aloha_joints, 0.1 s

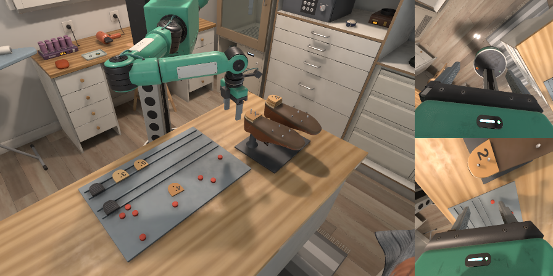R joints 74 101 -70 119 -85 92 -18, 367 -539 197, 1 0 -100, 59 -80 1, 68. L joints 121 45 -89 119 -59 100 -104, 415 184 371, 0 0 -100, 0 -100 0, 110. Torso joints 634. Base. Camera 376 -1391 797, -9 75 -65, 99 12 0
[2.117, 0.792, -1.556, 2.076, -1.033, 1.740, -1.810, 1.00, 1.298, 1.761, -1.219, 2.070, -1.482, 1.614, -0.316, 0.62, 0.634, 0.000, 0.000, 0.000]

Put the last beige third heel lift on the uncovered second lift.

[2.115, 0.792, -1.557, 2.075, -1.035, 1.740, -1.811, 1.00, 1.274, 1.911, -1.264, 2.107, -1.465, 1.546, -0.267, 0.62, 0.634, 0.000, 0.000, 0.000]
